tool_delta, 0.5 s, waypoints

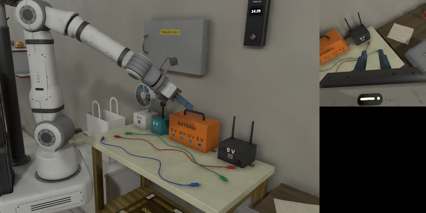R 104 249 914, 76 62 21, 27 -1 -96, 29. Camera 551, 1 27 96, 100 -2 0

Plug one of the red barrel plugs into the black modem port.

R406499574
